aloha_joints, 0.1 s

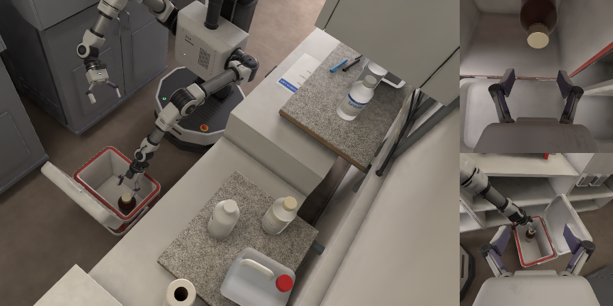R joints 141 0 98 87 -55 34, 646 -73 712, 37 82 -44, 93 -29 23, 96. L joints 94 -13 58 -80 -6 -89, 764 125 320, 57 0 -82, 0 100 0, 78. Torso joints 232. Camera 1252 715 1917, -52 -17 -83, -58 79 20
[1.637, -0.218, 1.020, -1.398, -0.111, -1.558, 0.81, 2.465, 0.007, 1.717, 1.526, -0.957, 0.593, 1.00, 0.232]

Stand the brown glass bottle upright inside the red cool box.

[1.798, -0.236, 1.177, -1.219, -0.092, -1.707, 0.81, 2.465, 0.007, 1.718, 1.527, -0.956, 0.593, 1.00, 0.232]
